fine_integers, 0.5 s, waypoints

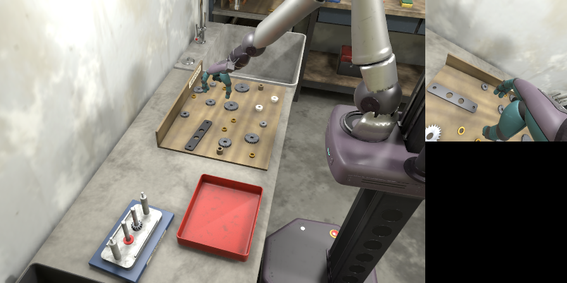R 527 -164 1022, 1 0 -100, 95 -31 1, 70, tips 15 4 124, 24 89 125, 7 89 125, -10 40 66, -21 39 60. Base. Camera 357 810 1697, 13 -72 -68, -98 -20 1
52695,-16364,102231,25373,18375,127,7018,1464,411,12416,2351,8932,12520,654,8927,12519,-992,3991,6602,-2110,3941,5953,0,0,0

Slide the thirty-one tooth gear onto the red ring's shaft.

47870,-35998,96781,27499,14985,27,7008,1471,421,12419,2347,8950,12519,659,8945,12521,-999,3983,6603,-2145,3943,5885,-19,-3,0
